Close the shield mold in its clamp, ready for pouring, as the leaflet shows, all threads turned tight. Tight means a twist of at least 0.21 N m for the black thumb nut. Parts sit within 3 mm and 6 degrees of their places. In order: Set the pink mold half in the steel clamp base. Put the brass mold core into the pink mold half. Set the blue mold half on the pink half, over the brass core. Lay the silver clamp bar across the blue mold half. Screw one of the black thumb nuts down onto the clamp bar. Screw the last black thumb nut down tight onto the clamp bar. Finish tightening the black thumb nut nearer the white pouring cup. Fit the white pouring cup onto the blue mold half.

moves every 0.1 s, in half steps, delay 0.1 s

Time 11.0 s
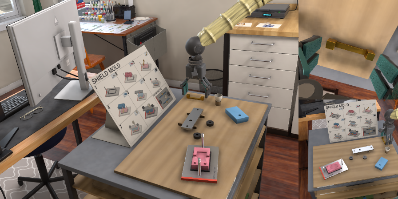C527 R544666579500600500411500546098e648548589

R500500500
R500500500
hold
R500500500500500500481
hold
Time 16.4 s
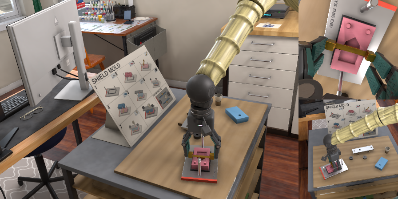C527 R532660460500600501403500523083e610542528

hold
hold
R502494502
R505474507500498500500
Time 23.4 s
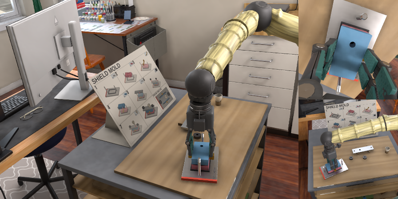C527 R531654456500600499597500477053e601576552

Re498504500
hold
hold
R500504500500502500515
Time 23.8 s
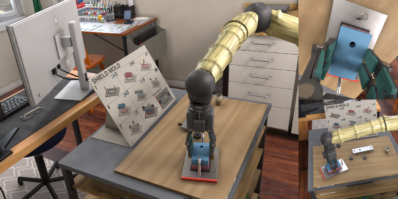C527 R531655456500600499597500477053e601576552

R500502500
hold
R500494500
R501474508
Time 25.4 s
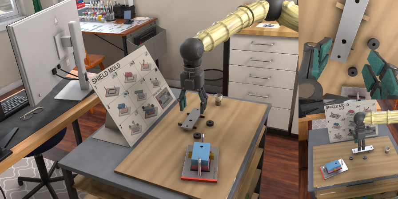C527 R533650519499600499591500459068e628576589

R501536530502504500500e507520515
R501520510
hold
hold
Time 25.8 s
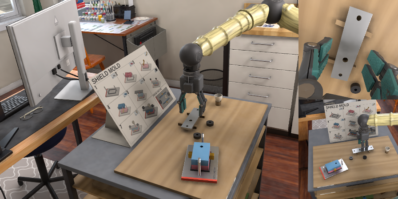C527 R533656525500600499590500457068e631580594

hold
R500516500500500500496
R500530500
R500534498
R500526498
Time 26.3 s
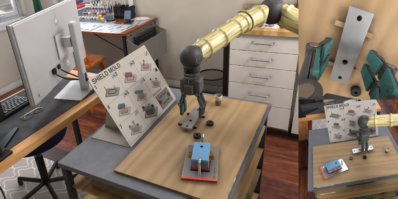C527 R533659526499600499590500457064e630581594

R500516498
R500508500e498510502
R500504500
hold
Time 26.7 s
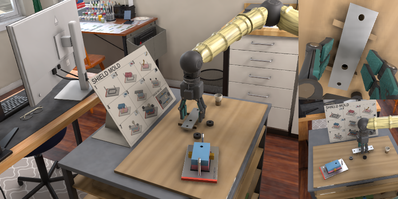C527 R533663525500600499590500457064e629583594

hold
R500500498500500500475
R500500500
hold
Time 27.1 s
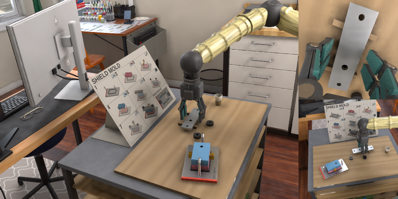C527 R533664525499600499590500457060e629583594

hold
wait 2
R500496498500502500495
R501478494500510500500
R501458486500522500500
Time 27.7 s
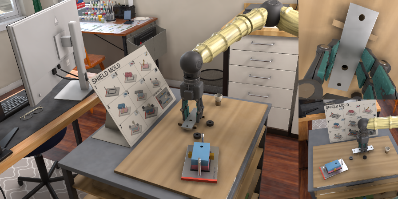C527 R533664525500600499590500456044e629583594

R503446466500552500500e496458480
R507446446500578500500e489450467
R509452430500590498500e484444456
R509458425500594498500e481444450
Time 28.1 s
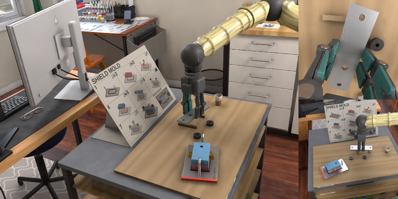C527 R534654519499600499568500427044e629574589

R507466420500594500500e479444446
R509472421500594500500e481444444
R509476421500594500500e484442440
R510478419500594500500e484442434
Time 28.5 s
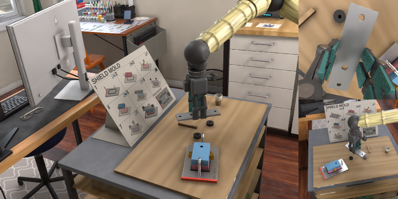C527 R535646502499600500504500400044e625562578

R510482417500594500500e485442428
R510484415500596500500e487442422
R510486413498598500500e490440417
R510490413498598500500e492442411
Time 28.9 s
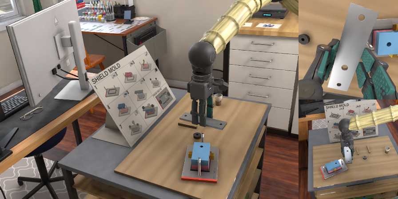C527 R537642483500600501437500422044e621549562

R510492413500598500500e493444405
R510498413500598500500e496446397
R510504419500592502500e499452400
R508514438500570502500e497470421
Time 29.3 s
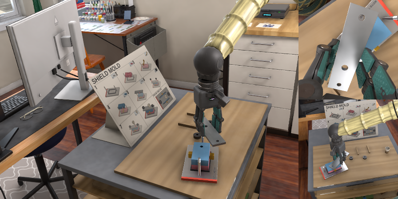C527 R539641464500600500401500485044e619536540

R504516460500546500500
R500510484498522500500
hold
hold
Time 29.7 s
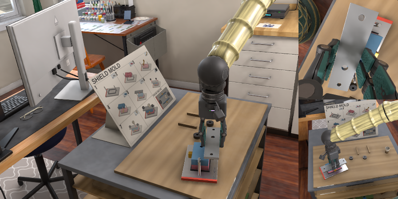C527 R540644454500600500403500523044e619532528

hold
R482500504
R463500509
R459502510e482522500
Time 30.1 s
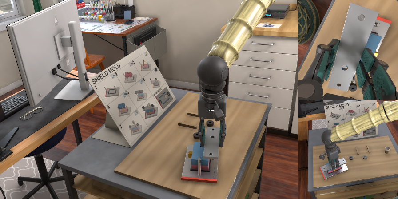C527 R539644455499600500403499523044e618533528

R465502509e484520502
R479504506
R492508501
R500512500
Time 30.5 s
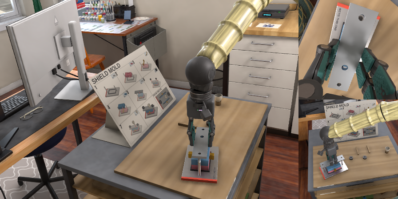C527 R531645457500600500403500523044e615537528

R500514500
R500516502494500497500
R500516504490500495500
R498514504
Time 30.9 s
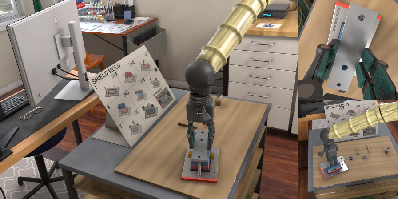C527 R531648457500600498403501523044e613538528

R500510500
R500510500
R500510500e496506500
R500508498504500502500e497500490
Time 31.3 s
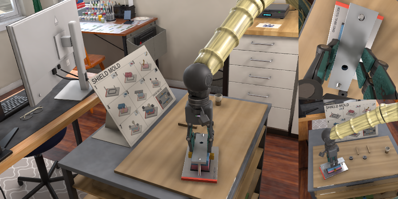C527 R531651457502600496403503523044e612541530

R502508498508500505500e502488478
R502504498508500505500e502488480
hold
hold
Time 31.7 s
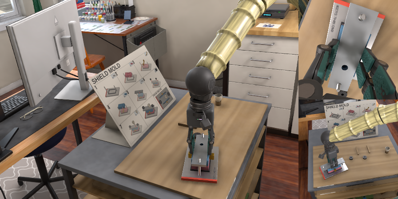C527 R531653457499600500403499523044e612539527

R500500500498500500518
hold
R500498498500500500500
R500494498
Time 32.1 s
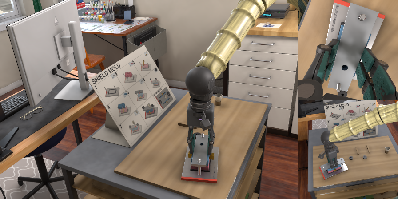C527 R531653457499600500403500523044e612540527

R500482500500494500500
R502468504500482500500
R501466508500454500500e505508537
R501470512500426500500e499526554
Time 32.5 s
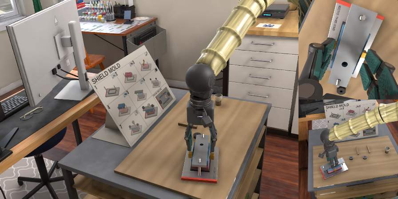C527 R531650457499600500402499520060e613538528

R500476520498410500500e496534562
R502478526500402500500e496538564
R503482528500400500500e496540564
R501486530500400500500e496542560
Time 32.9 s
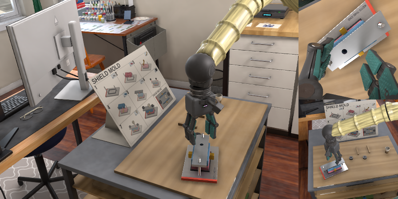C527 R532643461499600500411499455062e613545541

R501490534500400500500e499544558
R503494536500400500500e499546554
R503496536500400500500e499546552
R501498536502400500500e499544548
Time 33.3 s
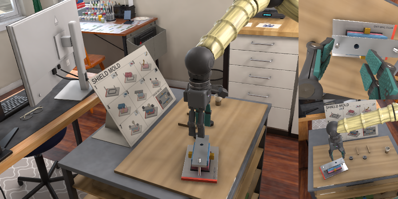C527 R532641469499600499466499406062e613554554

R501502534502400500500e500546544
R503506532500400500500e502546542
R503508536500400500500e502544540
R503508536500400500500e502542538
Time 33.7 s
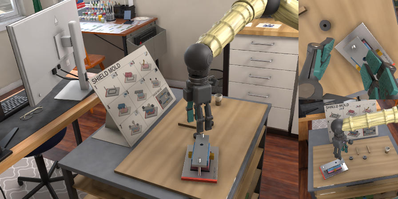C527 R533641476499600499540499408062e613564564

R501510534500400500500e503544536
R501512532502400500500e503544532
R501514530502400500500e505542531
R503516530500400500500e505542529
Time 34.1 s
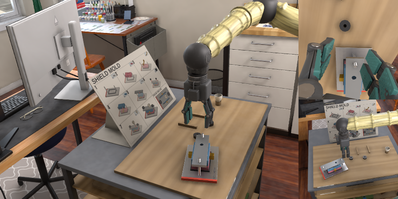C527 R533643484500600499592500461062e614574573

R501520528500400500500e505542529
R501522528500400500500e506540527
R502526524500400500500e504540522
R502528520500400500500e504542520
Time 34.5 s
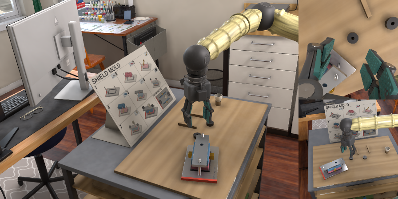C527 R533647490500600499597500526062e615583579

R500530518500400500500e500542516
R501532514500406500500e501538514
R501530506500426500500e499528508
R500524502500450502500e498522504
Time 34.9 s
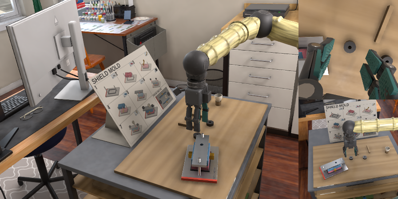C527 R534654495500600499546500589062e616592583

R500512500500474500500
R500504500500492500500
R500500500
hold
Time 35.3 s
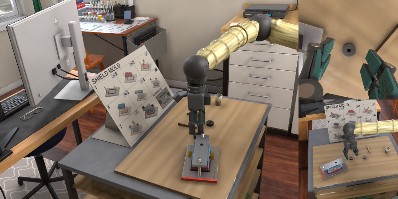C527 R534657495500600499523501597062e615595583

R500502500500500500486
R500514500
R500528502
R500532502
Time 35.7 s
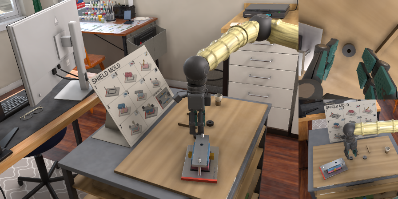C527 R534659495500600499523501597048e615595583

R502528500e498518502
R502518498e498518502
R500512500
hold
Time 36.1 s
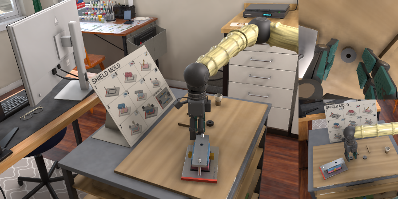C527 R534665495500600499523501597048e615599584

hold
hold
R500500498500500500460
R500500498500500500460
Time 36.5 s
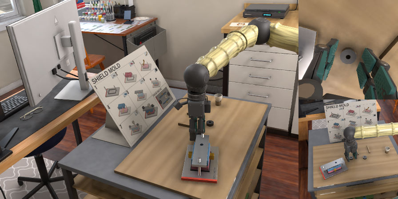C527 R534665495500600499523501597048e615599584

R500500500500500500460
R500500500500500500473
hold
hold
R500490498500498500500
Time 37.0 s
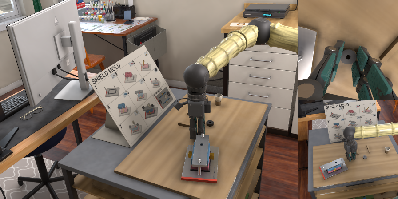C527 R534665495500600499523501597026e615599584

R502472498500492500500
R503452490500476500500e501476494
R506440478500452500500e497476490
R507434465500432500500e490478481
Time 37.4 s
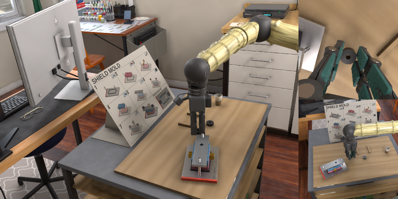C527 R534658494500600499510501599026e615596583

R511430451500420500500e483478472
R513436443500418500500e479482468
R514450441500424500500e477486466
R511474447500438500500e479496470
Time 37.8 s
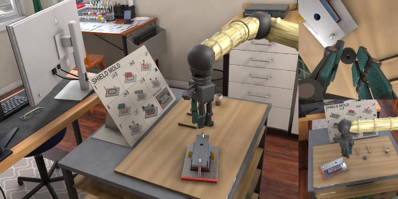C527 R537644483500600499454500589027e612591578

R508500463500456500500e482508478
R504512478500476500500
R503508492500490500500
hold
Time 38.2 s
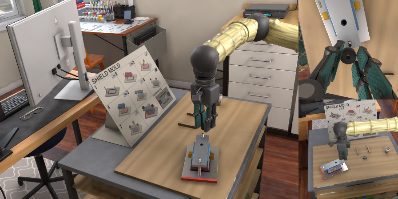C527 R538643476500600500431500572026e608592573

R500500500
hold
hold
R493500493
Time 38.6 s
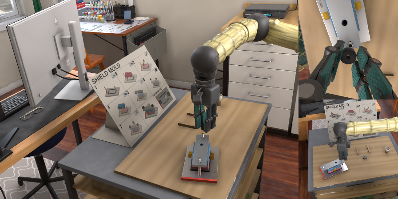C527 R538643476500600500430500572026e608592573

R487502487
R487504487500500502500
R491502491
R496504498
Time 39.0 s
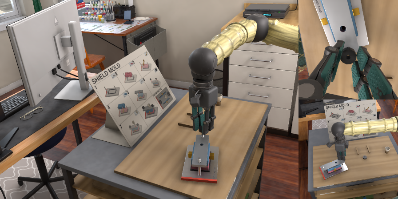C527 R536644474499600500430500572026e607592571

R498508500
R500510500
R500510500e498514502
R500508500e498514502
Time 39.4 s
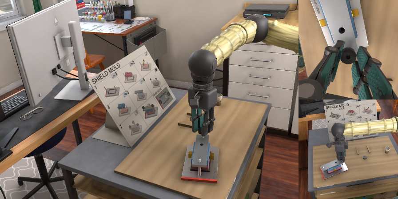C527 R535646474499600500430500572026e607592571

Re500502500
hold
hold
R502506500
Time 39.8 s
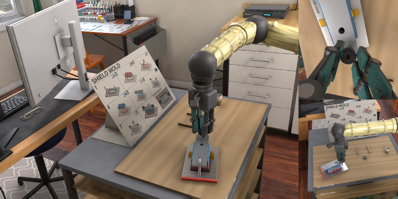C527 R535646474499600500430500572026e606593571

R502512500500508498500
R500510498500544498500e498500498
R500504498500582500500e500486496
R500502498500600500500e504478498
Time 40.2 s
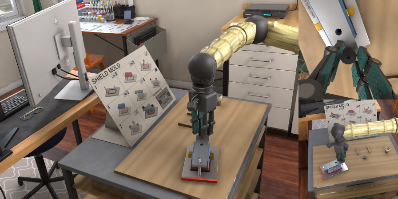C527 R535648474500600500448500585027e606593571

R500502498500604500500e502480496
R500502498500604500500e503476494
R500502498500604500500e504476496
R498502498500604500500e503478494
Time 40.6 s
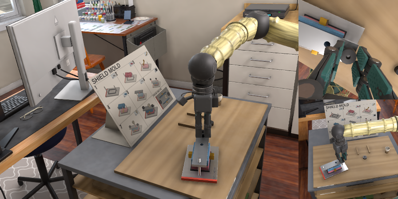C527 R536648473500600500523500597027e607588570

R498502498500604500500e505474494
R498502498500604500500e505470492
R498502498500604500500e505470492
R498502500500604500500e505472492
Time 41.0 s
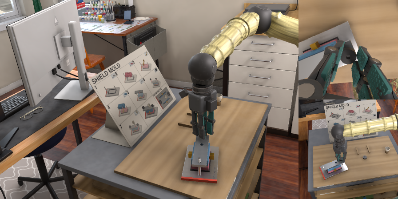C527 R535648473500600500585500553027e608583569

R498502500500604500500e505470490
R498502500500604500500e507464489
R498502500500604500500e507466489
R498502500500604500500e505466486
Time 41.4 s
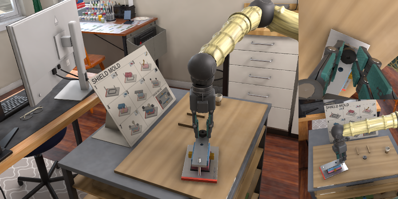C527 R535648473500600499597500478027e609576567

R498502500500604500500e505464484
R498502500500604500500e508462483
R498502500500606500500e508460481
R498502500500610500500e508458479
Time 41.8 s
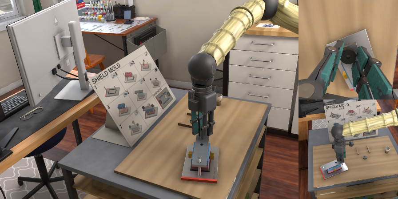C527 R535648473499600499553500415027e611568564

R498502500500610500500e510456477
R500502500500610500500e511454473
R500502500500608500500e511452471
R500502500500608500500e511452467
